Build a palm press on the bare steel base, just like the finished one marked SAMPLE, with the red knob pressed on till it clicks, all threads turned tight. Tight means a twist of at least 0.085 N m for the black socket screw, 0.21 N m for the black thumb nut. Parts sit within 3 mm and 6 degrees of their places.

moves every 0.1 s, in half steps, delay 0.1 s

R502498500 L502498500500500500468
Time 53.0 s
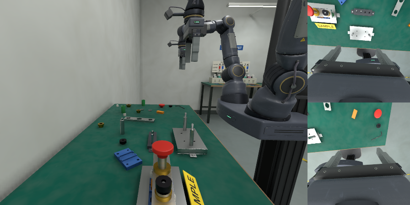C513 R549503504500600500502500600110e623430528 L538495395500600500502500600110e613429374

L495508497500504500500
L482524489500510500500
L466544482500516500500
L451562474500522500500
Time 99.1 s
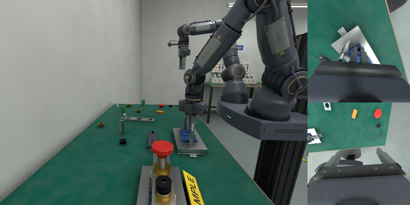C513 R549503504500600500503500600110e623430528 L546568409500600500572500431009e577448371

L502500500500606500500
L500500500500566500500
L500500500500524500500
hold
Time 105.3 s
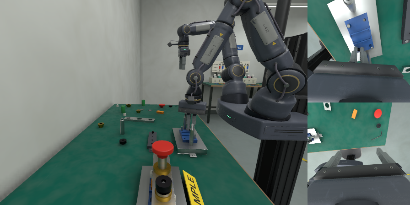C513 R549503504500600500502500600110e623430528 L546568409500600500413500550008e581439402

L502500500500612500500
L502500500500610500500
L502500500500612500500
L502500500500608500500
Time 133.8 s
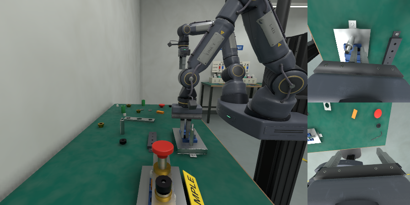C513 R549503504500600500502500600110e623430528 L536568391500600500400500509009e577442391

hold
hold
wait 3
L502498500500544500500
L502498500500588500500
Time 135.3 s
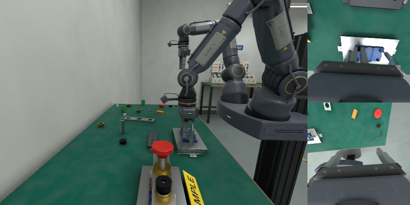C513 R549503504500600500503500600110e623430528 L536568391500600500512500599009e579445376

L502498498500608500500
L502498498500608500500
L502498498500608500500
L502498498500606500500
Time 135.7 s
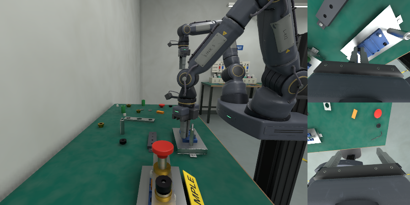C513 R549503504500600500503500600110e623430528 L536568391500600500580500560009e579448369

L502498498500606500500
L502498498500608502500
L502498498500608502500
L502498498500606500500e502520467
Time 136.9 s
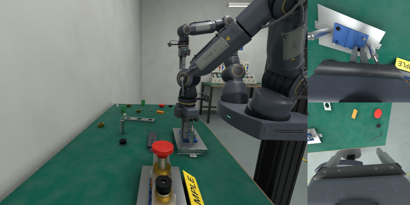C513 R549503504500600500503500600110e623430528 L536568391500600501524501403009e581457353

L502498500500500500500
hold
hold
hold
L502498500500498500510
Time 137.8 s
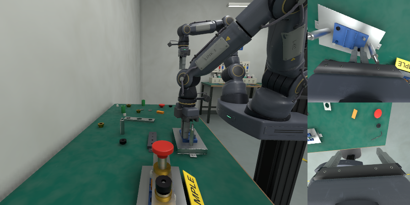C513 R549503504500600500502500600110e623430528 L536568391500600501525501403013e581457353

hold
L502500500500482500500
L500500500498440500500
L500498500498404500500
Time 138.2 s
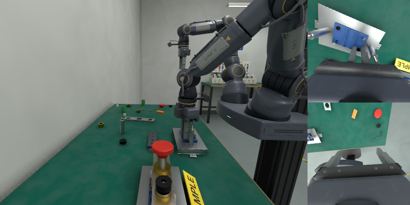C513 R549503504500600500502500600110e623430528 L536568391500600500535500406015e580456355

L502498502500394500500
L502498500500392500500
L502498500500390500500
L500498502500386500500
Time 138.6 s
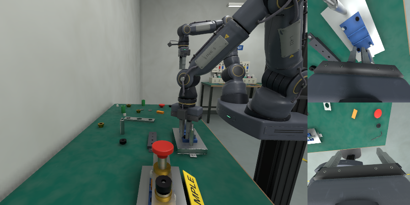C513 R549503504500600500503500600110e623430528 L536568391500600500586500449015e580453359

L502500502500390500500
L502498500500388500500
L502498500500388500500
L502498500500390500500
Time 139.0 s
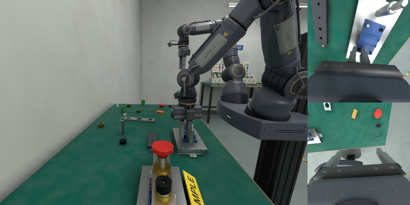C513 R549503504500600500503500600110e623430528 L536568391500600500596500530015e579449365

L502500500500388500500
L502500500500388500500e497492527
L502498502500390500500
L502498500500388500500
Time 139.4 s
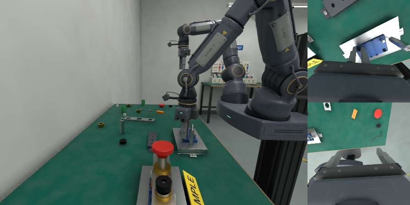C513 R549503504500600500503500600110e623430528 L536568391500600500544500590015e579446372

L502498500500390500500
L500498500500390500500
L500498500500388500500
L502500500500388500500
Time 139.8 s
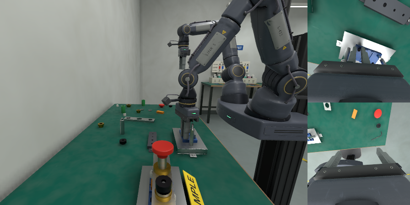C513 R549503504500600500503500600110e623430528 L536568391500600500454500589015e578444381

L502500502500390500500
L502498502500390500500
L502498500500388500500
L502500500500390500500
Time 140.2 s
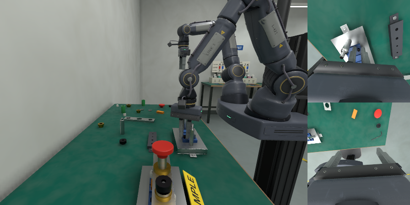C513 R549503504500600500503500600110e623430528 L536568391500600500404500527015e577443390

L502500500500390500500
L500498500500390500500e494500538
L502498500500390500500
L502498500500388500500
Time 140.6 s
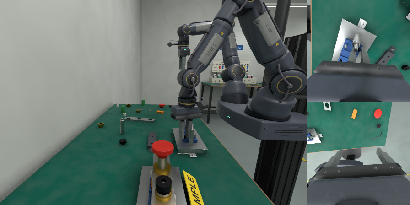C513 R549503504500600500502500600110e623430528 L536568391500600500409500457015e577443397

L502500500500390500500
L502500500498406500500
L502500500498448500500
hold
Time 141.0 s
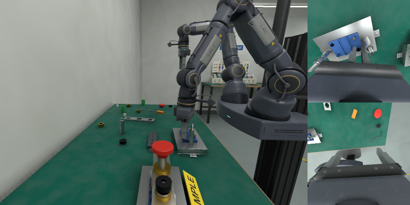C513 R549503504500600500503500600110e623430528 L536568391500600500465500406015e576444406

hold
L502498500500502500486
hold
hold
hold
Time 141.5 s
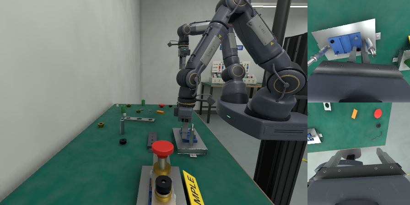C513 R549503504500600500503500600110e623430528 L536568391500600500472500404015e576444407

hold
hold
L500500500500502500500
L500500500500536500500
L502500500500580502500
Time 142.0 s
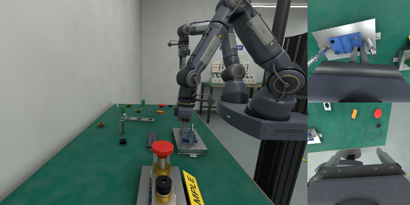C513 R549503504500600500503500600110e623430528 L536568391500600500469500405009e576444406

L502500498502606502500
L502500498502610500500
L502500498500610500500
L502500500500612500500e503500451
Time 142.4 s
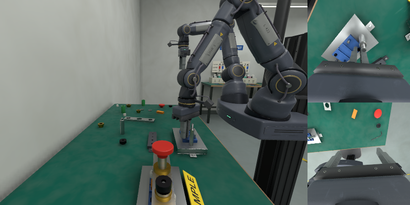C513 R549503504500600500503500600110e623430528 L536568391500600500417500444009e576443399

L502500500500610500500
L502500500500610500500
L502500500500612500500
L502500500500610500500
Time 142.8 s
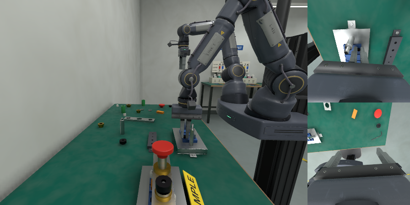C513 R549503504500600500502500600110e623430528 L536568391500600500403500523009e577443389

L502500500500610500500
L502500500500612500500
L502500500500612500500
L502500500500608500500
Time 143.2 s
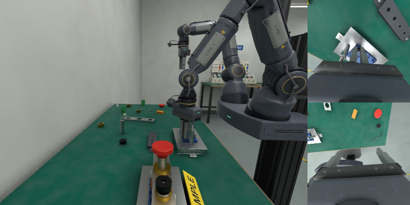C513 R549503504500600500502500600110e623430528 L536568391500600500451500587009e578444381

L502500500500612500500
L502500500500612500500
L502500500500610500500
L500500500500610500500
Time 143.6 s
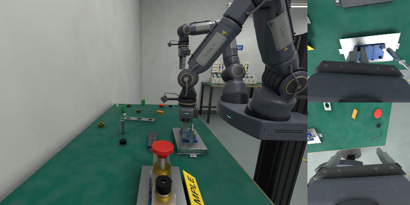C513 R549503504500600500503500600110e623430528 L536568391500600500530500595009e579446373

L500500500500610500500
L500500500500610500500
L502500498500612500500
L502500498500612500500
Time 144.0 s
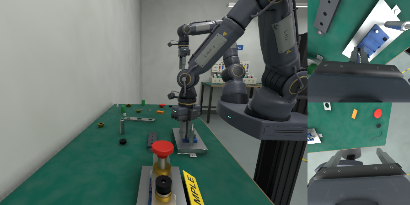C513 R549503504500600500502500600110e623430528 L536568391500600500590500543009e579449367

L500500498500608500500e502520465
L500500500500610500500
L500500500500610502500
L500500500500610502500
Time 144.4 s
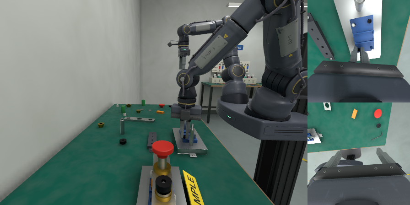C513 R549503504500600500503500600110e623430528 L536568391501600500593499463009e580453360

L500500500500612500500
L500500498500608500500
L500500498500576502500
L500498498500530502500
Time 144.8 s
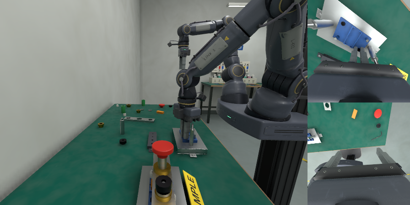C513 R549503504500600500502500600110e623430528 L536568391500600500531500405009e580457354

hold
hold
L502498500500500500500
hold
hold
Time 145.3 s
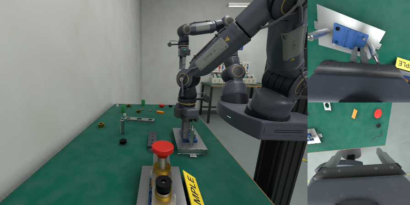C513 R549503504500600500503500600110e623430528 L536568391500600500523500403009e580457353

hold
L502498500500500500510
L502498500500500500506
hold
hold
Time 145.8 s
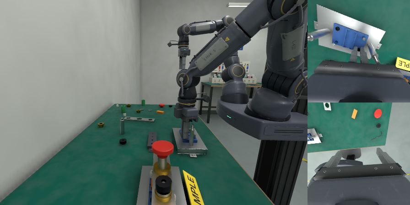C513 R549503504500600500503500600110e623430528 L536568391500600500523500403010e580457353

L502498500500498500500
L500500502500468500500
L500500500500426500500
L500498500500398502500
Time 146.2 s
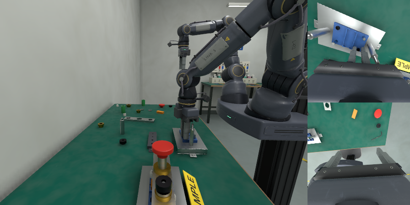C513 R549503504500600500502500600110e623430528 L536568391500600500532500405015e580456354

L502498500500388500500
L502498502500388500500
L502498502500388500500
L502498500500390500500
